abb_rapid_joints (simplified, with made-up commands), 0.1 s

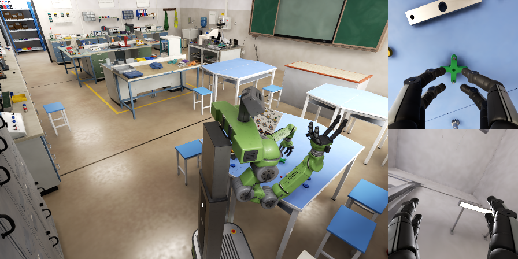R joints 5 -33 82 96 -4 47 -9, 325 -239 763, -9 -8 99, -99 -8 -9, 126, tips 18 -74 147, 18 74 147, -18 74 147, -18 -74 147. L joints 18 45 7 48 136 125 118, 634 374 83, 0 0 -100, -100 0 0, 30, tips 18 23 147, 18 -22 146, -18 -23 147, -18 23 147. Torso joints 684. Base. Camera -426 -949 1233, 17 84 -51, 98 -19 0
T_ROB_R: MoveAbsJ [4.6,-33.1,82.1,95.7,-4.1,46.8,-9.3], v10, fine, tool0;
T_ROB_R: g_MoveTo 126.1;
T_ROB_R: Set_thumb [18.4,-73.9,146.6];
T_ROB_R: Set_index [18.4,73.8,146.7];
T_ROB_R: Set_middle [-18.4,73.8,146.7];
T_ROB_R: Set_ring [-18.4,-73.8,146.7];
T_ROB_L: MoveAbsJ [17.7,45.1,6.9,48.3,136.1,125.2,118.3], v10, fine, tool0;
T_ROB_L: g_MoveTo 29.6;
T_ROB_L: Set_thumb [18.3,23.2,146.8];
T_ROB_L: Set_index [18.4,-22.4,146.4];
T_ROB_L: Set_middle [-18.4,-22.8,146.6];
T_ROB_L: Set_ring [-18.4,22.9,146.6];
Set_torso [683.6];
Set_base [0.0,0.0,0.0];

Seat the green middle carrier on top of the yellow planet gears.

T_ROB_R: MoveAbsJ [4.5,-33.0,82.1,95.6,-4.1,46.8,-9.4], v10, fine, tool0;
T_ROB_R: Set_thumb [18.4,-73.8,146.7];
T_ROB_R: Set_index [18.4,73.6,146.7];
T_ROB_R: Set_middle [-18.4,73.6,146.7];
T_ROB_R: Set_ring [-18.4,-73.6,146.7];
T_ROB_L: MoveAbsJ [17.8,45.2,6.0,48.1,137.2,123.4,119.3], v40, fine, tool0;
T_ROB_L: g_MoveTo 30.0;
T_ROB_L: Set_thumb [18.3,23.6,146.4];
T_ROB_L: Set_index [18.4,-22.7,146.4];
T_ROB_L: Set_middle [-18.4,-22.5,147.0];
T_ROB_L: Set_ring [-18.4,22.5,146.7];
Set_base [0.1,0.3,0.0];
